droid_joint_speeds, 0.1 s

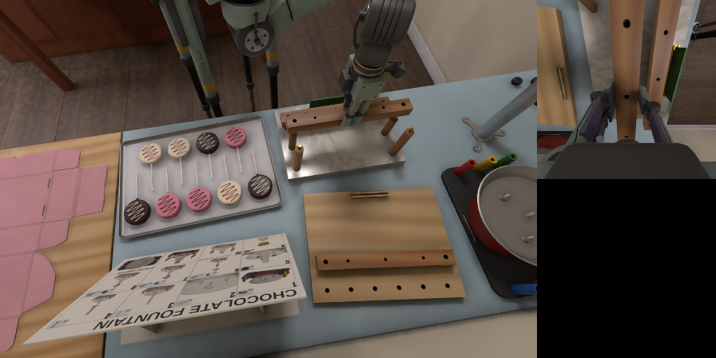R joints -79 107 67 123 -117 -99 64, 574 82 148, -1 0 -100, -92 39 0, 34. Torso joints 584. Base. Camera 832 -292 694, -36 18 -92, 52 85 -4

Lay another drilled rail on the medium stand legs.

[0.00, -0.02, 0.02, 0.02, 0.03, 0.01, -0.01, 1.00, 0.000, 0.000, 0.000, 0.00]
